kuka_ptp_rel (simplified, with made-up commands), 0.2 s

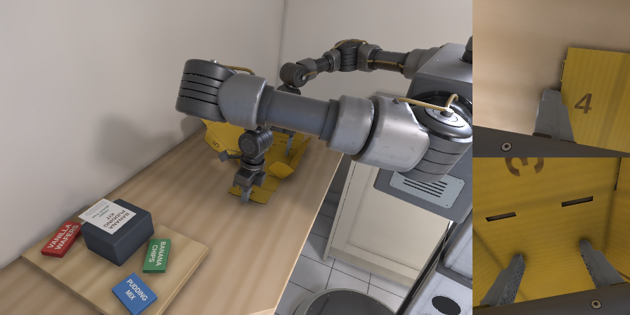R joints 85 20 -100 89 -62 8 53, 523 -65 923, -9 33 -94, -96 -29 0, 70. L joints 100 29 -124 120 -61 -12 7, 449 228 918, 10 3 -99, 17 -99 -1, 0. Torso joints 793. Base. Camera 50 785 1517, 52 -66 -55, -77 -63 3

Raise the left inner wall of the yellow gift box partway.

R: PTP_REL {A1 0.01, A2 -0.01, A3 0.01, A4 0.08, A5 -0.02, A6 -0.05, A7 0.07}
L: PTP_REL {A1 -0.09, A2 -1.35, A3 -0.95, A4 4.37, A5 -1.82, A6 -8.42, A7 6.08}
L: GRIP(0.4)
